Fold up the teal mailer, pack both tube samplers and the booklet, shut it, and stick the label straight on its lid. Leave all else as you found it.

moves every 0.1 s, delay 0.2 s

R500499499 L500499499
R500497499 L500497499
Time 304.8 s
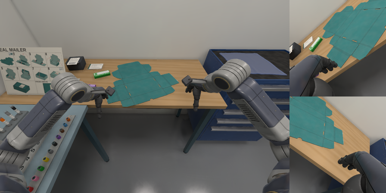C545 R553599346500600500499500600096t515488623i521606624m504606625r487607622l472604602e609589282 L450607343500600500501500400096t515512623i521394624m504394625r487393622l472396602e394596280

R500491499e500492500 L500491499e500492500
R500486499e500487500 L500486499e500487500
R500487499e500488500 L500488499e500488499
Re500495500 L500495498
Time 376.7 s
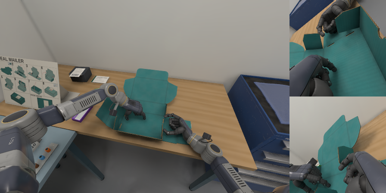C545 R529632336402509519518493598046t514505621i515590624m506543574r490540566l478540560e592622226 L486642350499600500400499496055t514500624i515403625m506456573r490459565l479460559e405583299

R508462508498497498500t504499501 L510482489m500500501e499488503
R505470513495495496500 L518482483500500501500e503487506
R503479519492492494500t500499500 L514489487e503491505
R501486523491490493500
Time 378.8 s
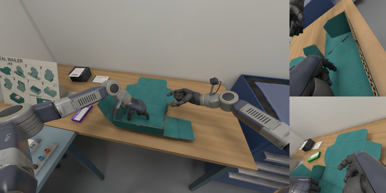C545 R534609355406532485491520598049t515503624i515590625m506543574r490540566l479539560e619582267 L491635345499600500400499496060t514504624i515402625m506456574r490459566l478460559e405578300

Rt500499500i500501500
Rt500496501i500505501
Rt500491500i500510500
Rt500488499i500512499
Rt500489498i500509498
hold
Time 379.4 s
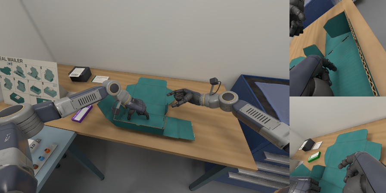C545 R533609355406532485491520598059t515497625i515598625m506543574r490540566l479539560e619582267 L491635345499600500400499496060t514504624i515402625m506456574r490459566l478460559e405578300

hold
Ri500501500
hold
hold
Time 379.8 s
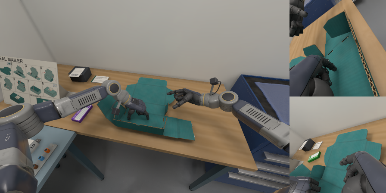C545 R533609355406532485491520598071t515488623i515605624m506543574r490540566l479539560e619582267 L491635345499600500400499496060t514504624i515402625m506456574r490459566l478460559e405578300

hold
B500504495
B499517481
B499532464
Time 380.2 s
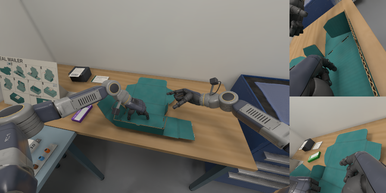C545 R533609355406532485491520598071t515488623i515605624m506543574r490540566l479539560e619582267 L491635345498600500400498496060t514504624i515402625m506456574r490459566l478460559e404578300

B500542453
B500542454
B499533464
B499516482
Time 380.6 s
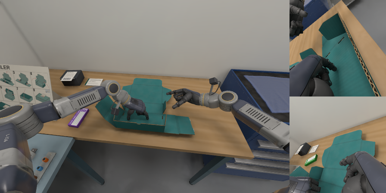C545 R533609355406532485491520598071t515488623i515605624m506543574r490540566l479539560e620581270 L490635345499600500400499496060t514504624i515402625m506456574r490459566l478460559e405578299

hold
hold
hold
hold
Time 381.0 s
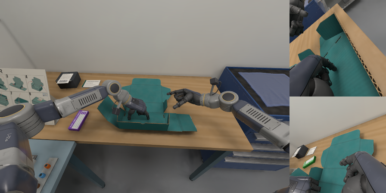C545 R534609355406532485491520598071t515488623i515605624m506543574r490540566l479539560e620582267 L492635345499600499400499496060t514504624i515402625m506456574r490459566l478460559e406578300

hold
hold
L500500499
hold
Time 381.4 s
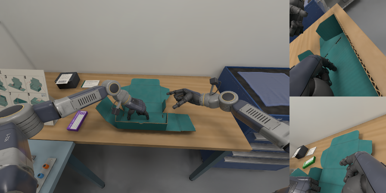C545 R533609355406532485491520598071t515488623i515605624m506543574r490540566l479539560e620582267 L491635345499600500400499496060t514504624i515402625m506456574r490459566l478460559e405578300

hold
hold
hold
hold
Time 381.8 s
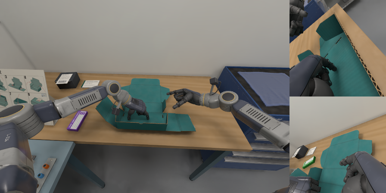C545 R533609355406532485491520598071t515488623i515605624m506543574r490540566l479539560e619582267 L491635345499600500400499496060t514504624i515402625m506456574r490459566l478460559e404578300

hold
hold
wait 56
L501507498t500497500i500503500
L502515497t501493501i501509501m500500499
